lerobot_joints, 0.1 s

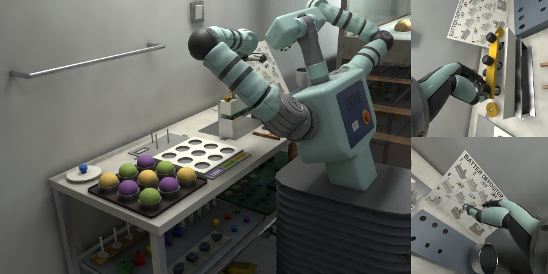R joints 95 130 -41 114 141 -97 56, 422 -420 271, 0 1 -100, 100 -9 0, 41, tips 57 49 90, 22 104 96, 5 101 105. L joints 149 52 -92 114 115 -74 73, 475 -30 195, 11 15 -98, -74 68 2, 15, tips 12 -25 104, 20 -53 105, 5 -52 105. Torso joints 92. Base. Camera -374 1251 592, 57 -74 -37, -80 -60 -4
{"right_j1.pos": 95.4, "right_j2.pos": 129.7, "right_j3.pos": -41.4, "right_j4.pos": 114.2, "right_j5.pos": 141.2, "right_j6.pos": -96.7, "right_j7.pos": 55.9, "right_grip.pos": 51, "right_thumb_x.pos": 57.4, "right_thumb_y.pos": 48.7, "right_thumb_z.pos": 90.4, "right_index_x.pos": 22.1, "right_index_y.pos": 104.3, "right_index_z.pos": 95.8, "right_middle_x.pos": 5.1, "right_middle_y.pos": 100.7, "right_middle_z.pos": 104.5, "left_j1.pos": 149.4, "left_j2.pos": 51.6, "left_j3.pos": -91.6, "left_j4.pos": 113.6, "left_j5.pos": 115.3, "left_j6.pos": -74.0, "left_j7.pos": 72.8, "left_grip.pos": 19, "left_thumb_x.pos": 12.1, "left_thumb_y.pos": -24.8, "left_thumb_z.pos": 104.3, "left_index_x.pos": 19.7, "left_index_y.pos": -52.6, "left_index_z.pos": 105.5, "left_middle_x.pos": 5.4, "left_middle_y.pos": -52.4, "left_middle_z.pos": 105.0, "t1.pos": 91.7, "forward.pos": 0.0, "left.pos": 0.0, "turn_left.pos": 0.0}

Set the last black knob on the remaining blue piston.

{"right_j1.pos": 95.3, "right_j2.pos": 129.6, "right_j3.pos": -41.3, "right_j4.pos": 114.2, "right_j5.pos": 141.2, "right_j6.pos": -96.8, "right_j7.pos": 56.0, "right_grip.pos": 28, "right_thumb_x.pos": 48.4, "right_thumb_y.pos": 86.7, "right_thumb_z.pos": 62.4, "right_index_x.pos": 22.7, "right_index_y.pos": 119.6, "right_index_z.pos": 83.1, "right_middle_x.pos": 4.1, "right_middle_y.pos": 126.7, "right_middle_z.pos": 87.5, "left_j1.pos": 149.2, "left_j2.pos": 51.6, "left_j3.pos": -91.6, "left_j4.pos": 113.7, "left_j5.pos": 115.1, "left_j6.pos": -73.9, "left_j7.pos": 72.9, "left_grip.pos": 0, "left_thumb_x.pos": 14.8, "left_thumb_y.pos": -44.7, "left_thumb_z.pos": 97.4, "left_index_x.pos": 17.9, "left_index_y.pos": -40.8, "left_index_z.pos": 101.5, "left_middle_x.pos": 4.7, "left_middle_y.pos": -43.8, "left_middle_z.pos": 101.4, "t1.pos": 91.6, "forward.pos": 0.0, "left.pos": 0.1, "turn_left.pos": 0.0}
